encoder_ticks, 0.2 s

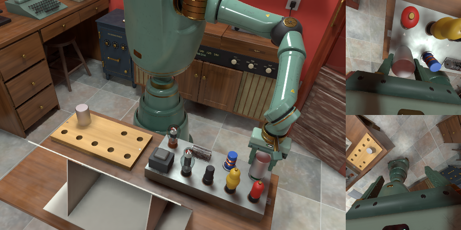R joints 134 42 -96 104 -102 127 -160, 398 -185 464, 0 0 -100, 0 -100 0, 110. L joints 100 114 -119 83 113 -78 17, 160 697 97, 0 0 -100, 45 -89 0, 52. Torso joints 368. Base. Camera 761 914 768, -51 -55 -66, -76 65 6
3571,2521,952,3236,886,3488,224,110,3190,3351,698,2991,3336,1164,2244,52,368,0,0,2048

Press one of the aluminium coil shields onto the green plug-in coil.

3571,2521,952,3236,886,3488,224,110,3192,3348,684,2989,3332,1179,2239,42,368,0,0,2048
